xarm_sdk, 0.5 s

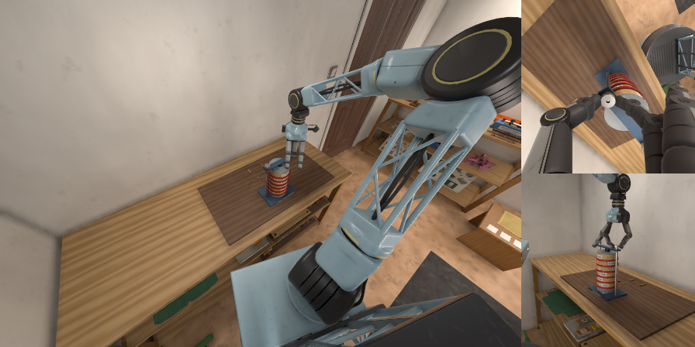R 618 -173 295, 0 1 -100, -94 35 0, 19, tips 0 -23 175, 30 107 171, 0 20 178, -30 104 172. Head -17 48. Camera 16 180 885, 64 -20 -74, -29 -96 0
arm.set_servo_cartesian([618.4, -173.4, 295.5, 179.8, 0.4, -110.6])
arm.set_gripper_position(107)
arm.move_thumb(0.0, -22.6, 175.2)
arm.move_index(30.3, 106.8, 171.1)
arm.move_middle(0.0, 19.8, 177.6)
arm.move_ring(-30.3, 104.1, 172.0)
head.move(-17.0, 48.0)

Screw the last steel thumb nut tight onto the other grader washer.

arm.set_servo_cartesian([618.1, -175.5, 296.4, 179.7, 0.1, -120.3])
arm.set_gripper_position(26)
arm.move_thumb(0.0, 3.3, 164.2)
arm.move_index(30.3, 107.2, 171.0)
arm.move_middle(0.0, -20.2, 156.6)
arm.move_ring(-30.3, 95.6, 176.0)
